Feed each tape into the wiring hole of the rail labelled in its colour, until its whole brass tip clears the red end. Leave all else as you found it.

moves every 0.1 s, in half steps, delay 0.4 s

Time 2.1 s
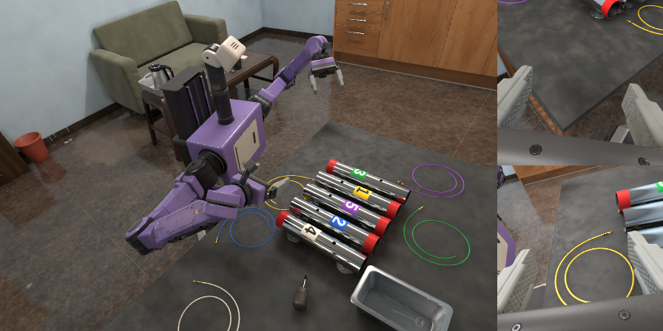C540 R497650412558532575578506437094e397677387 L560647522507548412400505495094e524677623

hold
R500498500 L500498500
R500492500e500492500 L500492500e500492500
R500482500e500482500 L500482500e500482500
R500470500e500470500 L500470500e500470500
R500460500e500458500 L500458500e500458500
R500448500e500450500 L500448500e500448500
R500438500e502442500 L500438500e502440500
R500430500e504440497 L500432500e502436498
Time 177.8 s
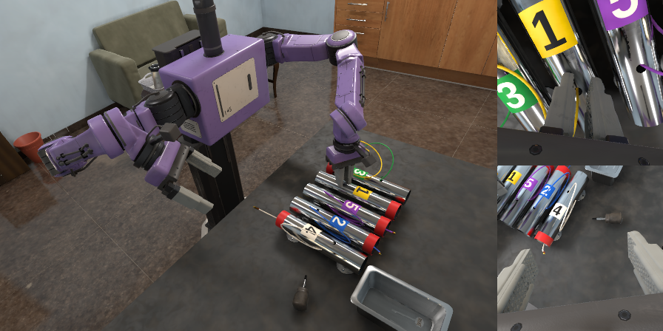C540 R467608359571571493490500400094e364606402 L549665411501600497403500474026e564596495

L504452491500504500500
L505428495498512498500
L508406509492530499500
L511394524486550499500
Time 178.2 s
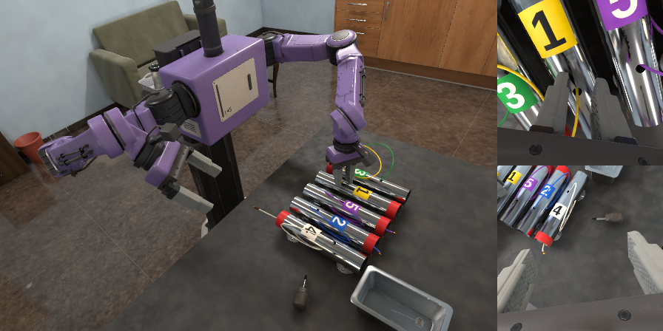C540 R467608359571571493490500400094e364606402 L549665411501600496403500474026e564596495

L514396544482570501500
L514406556478582502500
L513424561476588504500
L511442559476588504540
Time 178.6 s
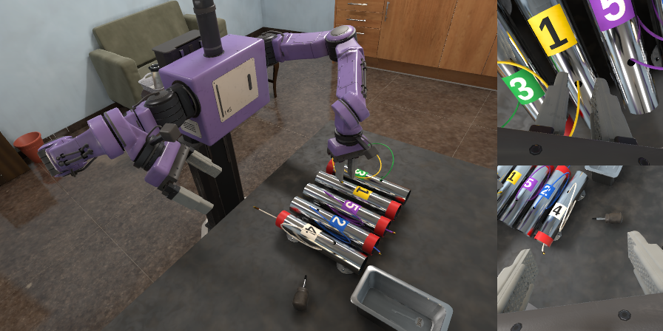C540 R467608359571571493490500400094e364606402 L550656410501600495402500479026e563591496

L509460549481574506540
L507474537487556505540
L504486524492534503526
hold
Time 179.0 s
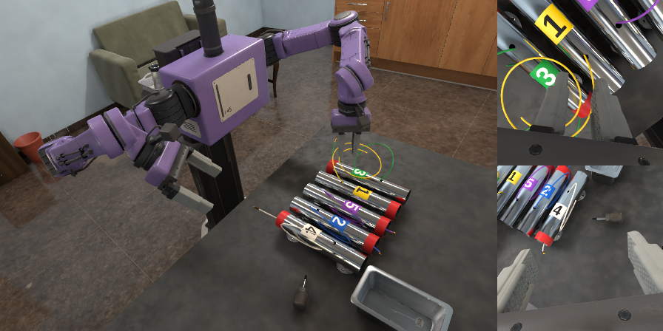C540 R467608359571570493490500400094e364606402 L552641418496599485402499518026e569585509

hold
hold
hold
L496512511502502500460
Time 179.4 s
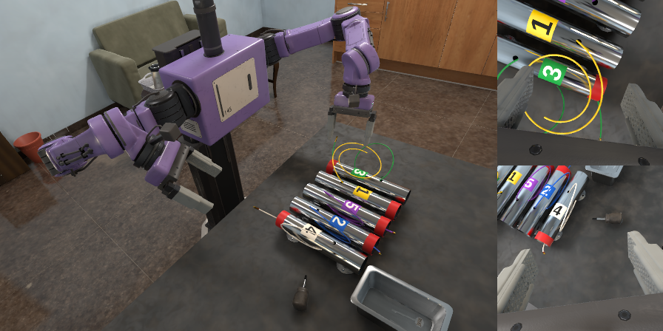C540 R467608359571570493490500400094e364606402 L553636424488597478414500551092e572586519

L493526526506502497460
L485550550513506492460
L480570567518508488464
L477584573520510486500
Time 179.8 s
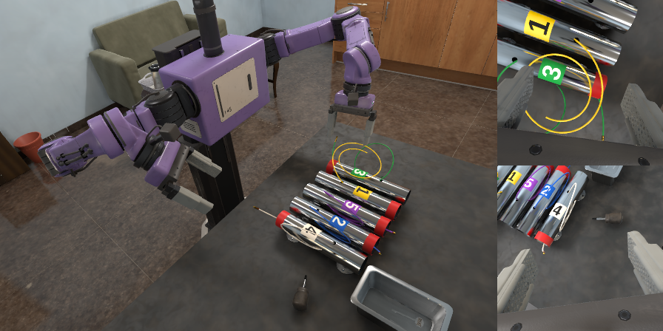C540 R467608359571571493490500400094e364606402 L553636425487597478415500553092e572586520

L478590569518508488500
L483586550513506492500
L489578530
L494562513504502497500
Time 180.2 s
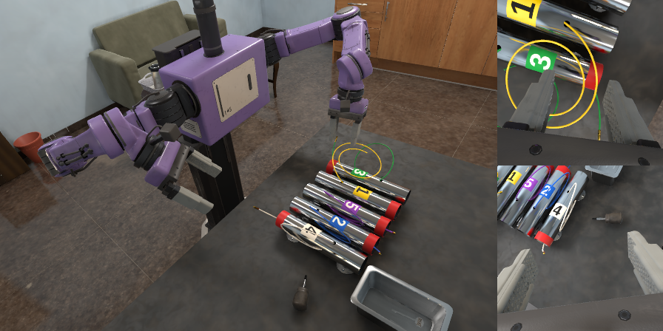C540 R467608359571571493490500400094e364606402 L551643432490598485417500556037e573586522

L497546505502502500474
L498526500
hold
hold
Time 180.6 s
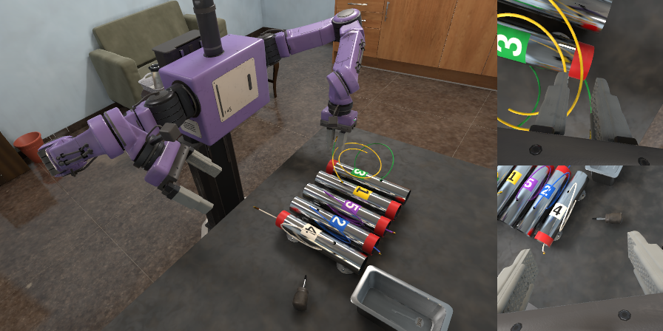C540 R467608359571571493490500400094e364606402 L549656439494599492419500558026e574589524

hold
L503502493504500497500
L507502484507498495500
L510504468514496489500
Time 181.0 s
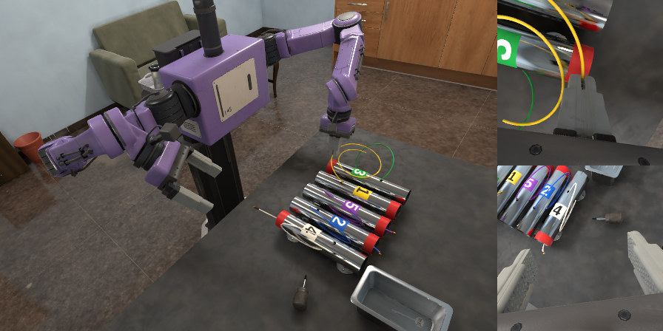C540 R467608359571571493490500400094e364606402 L548661440494600492419500559002e575591524

L514506453520490486500
L509510439525482483500
L506514432527470483500
L499518431526460485500
L496520436524454487500
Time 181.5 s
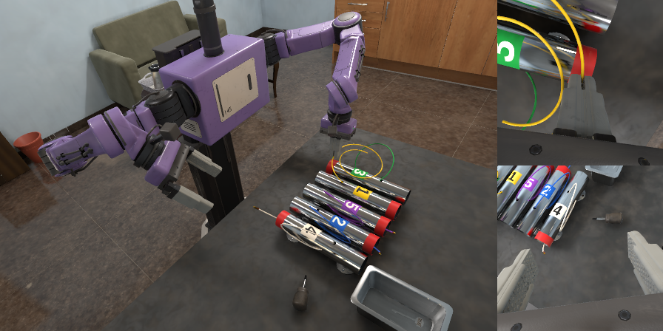C540 R467608359571571493490499400094e364606402 L549661438496600495419500558002e574591520

L496520448519458490500
L497518460513466492500
L499514474
L501512486504490497520
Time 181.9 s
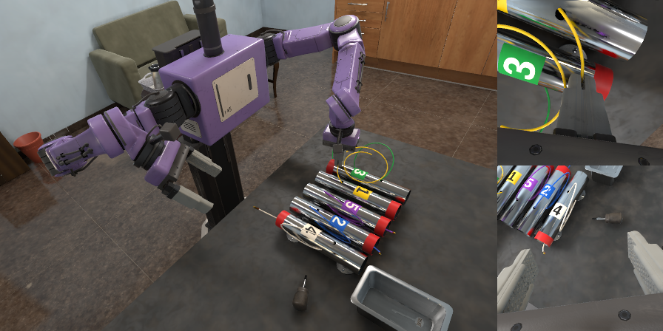C540 R467608359571571493490499400094e364606402 L550662430503600508413499550002e567589503

L501508496502496500500
hold
hold
L500498500
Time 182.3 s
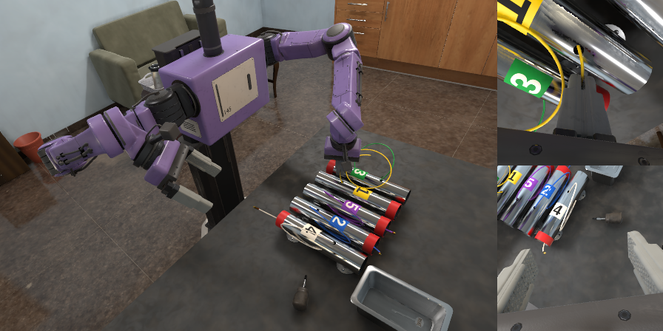C540 R467607359571570493490499400094e364606402 L550664423506598519405500530002e560590492

L498492498
L495482495
L490462492498502500500
L490444492496506501500
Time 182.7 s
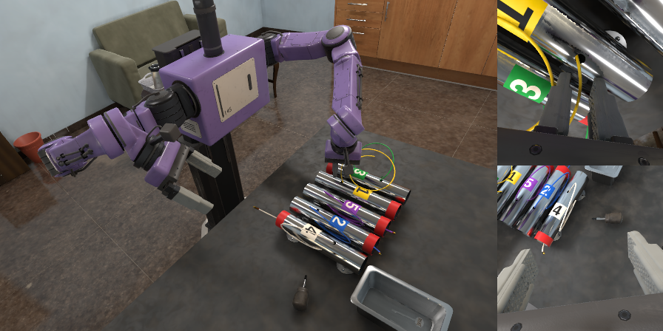C540 R467608359571571493490500400094e364606402 L550665421506598520404500527022e559591491

L499428494487514505500
L510424498477526510500
L523430504464540517500
L530442511457550522500
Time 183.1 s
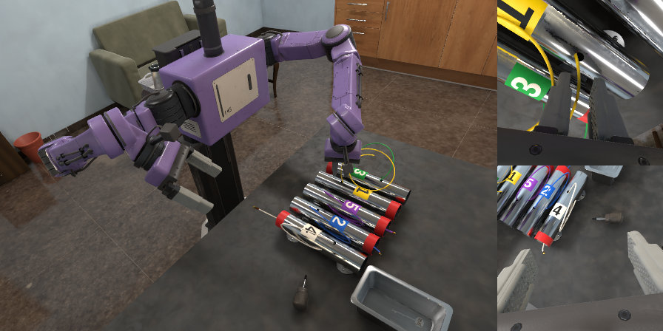C540 R467608359571571493490500400094e364606402 L549663421505598520404500527022e559590490

L535454514452556527500
L534464516454554529540
L527476513462546525500
L518484511473534519500
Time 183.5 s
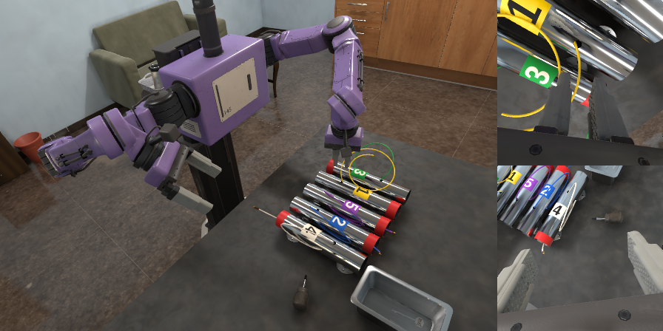C540 R467608359571570493490500400094e364606402 L550653420503599510407499538022e562585496

L511492504484520511500
hold
hold
L500500502
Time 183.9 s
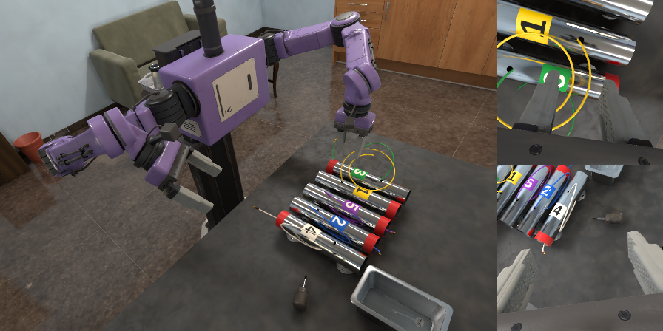C540 R467608359571570493490500400094e364606402 L555646422489598487422499563058e571588512

hold
hold
hold
hold
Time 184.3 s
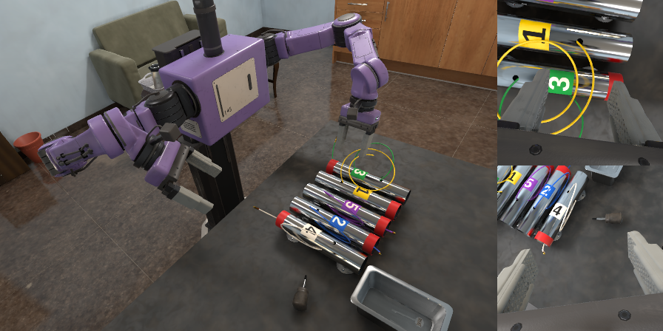C540 R467608359571570493490500400094e364606402 L556645423483597481428500569062e573590517

L503500506502510500464
L508502511502522498500
L517504523505540495500
L526506532506558491500
L532508541506572489500
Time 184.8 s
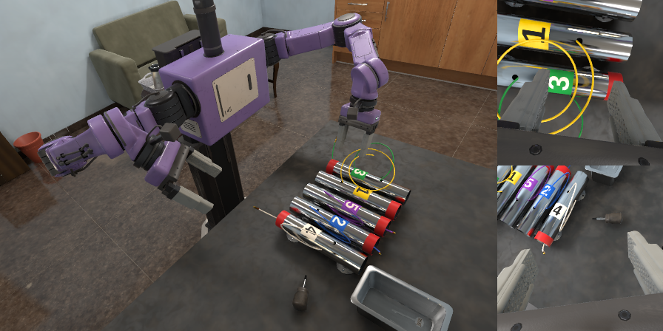C540 R467608359571571493490500400094e364606402 L556645423482597481428500569062e573590517

L537510544506578487500
L532518543506574489500
L527526536506562489500
L517540525505544493500e503512504
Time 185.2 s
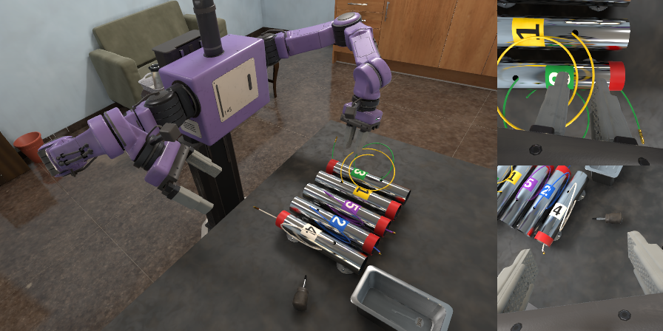C540 R467608359571571493490500400094e364606402 L558646425482597486440500580026e573589517

L509550515503526495500
L503548506
L500540502500504498474
L498524500
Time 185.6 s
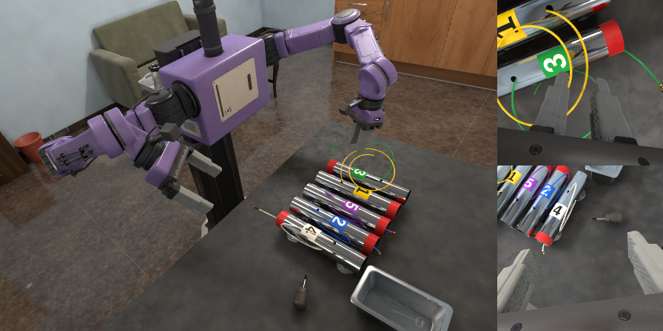C540 R467608359571571493490500400094e364606402 L563648432485599495475501597026e572587518

hold
L500504500500500500500
L500502500
L497504496500492500500
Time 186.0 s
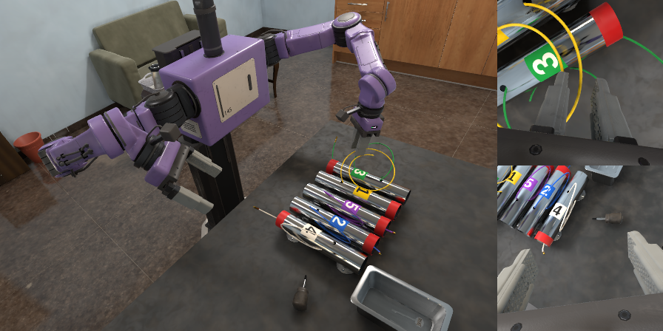C540 R467608359571571493490500400094e364606402 L564655433486599498487500599026e573590518

L490508492501482496500
L481514483502464491500
L471520475504450487500
L466524468507436482500
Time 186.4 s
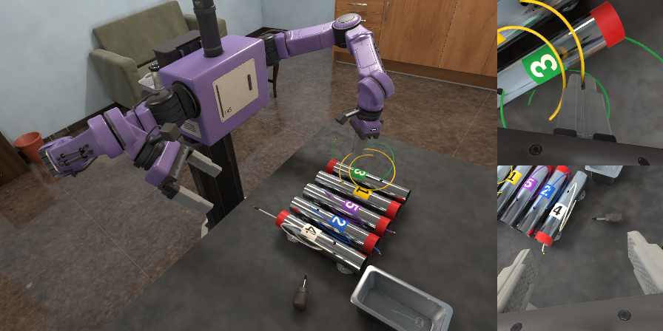C540 R467608359571570493490500400094e364606402 L564657434487599498487500599002e573591518

L461524463510428478500
L462524462514424477500
L464520460516422475500
L468518461518426476500
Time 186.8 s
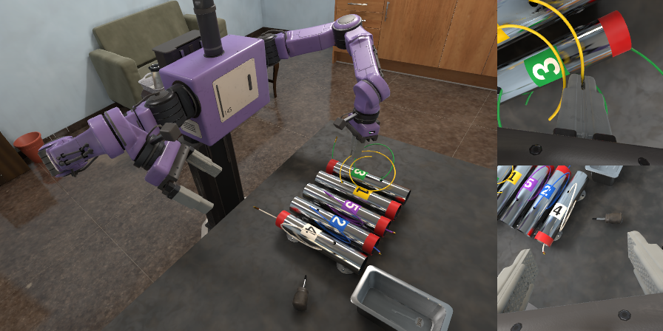C540 R467608359571571493490500400094e364606402 L562658432490599498473499596002e573592516

L471516465520430478500
L479514473517444483500
L484510481514458487500
hold
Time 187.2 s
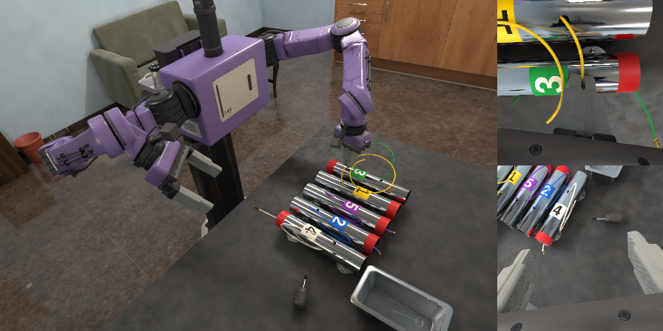C540 R467608359571571493490500400094e364606402 L556662426502600503438499578002e569591506

L497504496506488497516
L500504500502496500500
hold
L500500500
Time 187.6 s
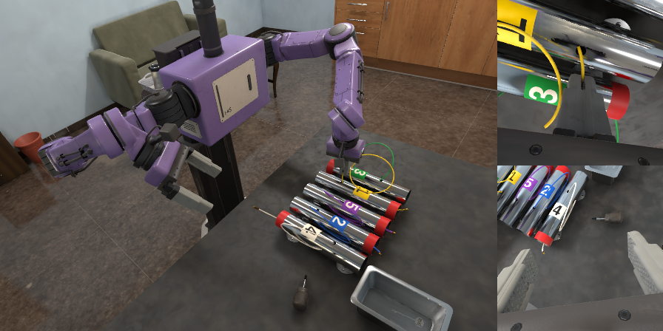C540 R467608359571571493490500400094e364606402 L552664421509599514416500554002e562591494

L498498498
L495492497
L495482495
L493462493498502500500
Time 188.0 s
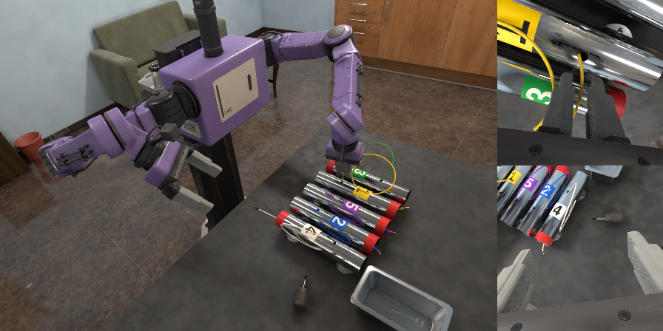C540 R467608359571571493490500400094e364606402 L552665421509598517413500549018e560591492

L493442493496506503500
L499426494489516508500
L508422497481528516500
L520428498472544524500
